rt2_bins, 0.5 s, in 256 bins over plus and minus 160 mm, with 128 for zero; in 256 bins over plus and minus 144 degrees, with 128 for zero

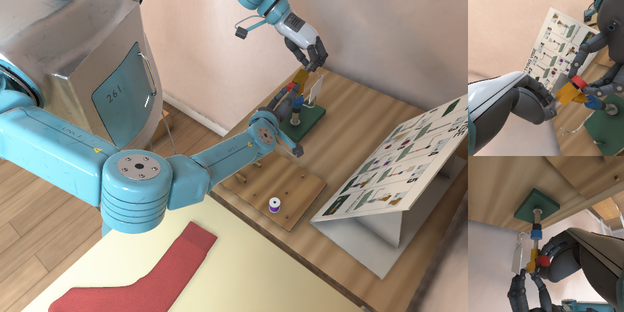R 516 148 958, 37 89 28, -47 43 -77, 22, tips 16 29 124, 24 64 125, 6 67 125. L 545 220 990, 33 21 -92, -87 44 -21, 12, tips 16 -32 124, 25 -59 126, 7 -59 126. Base. Camera 607 -470 1507, -24 56 -79, 95 31 -7

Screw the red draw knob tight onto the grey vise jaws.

0 129 128 129 154 165 152 237 128 128 128 128 128 128 128 127 128 128 128 128 128 128 128 255 128 128 128 128 128 128 128 128 128 128 128 128
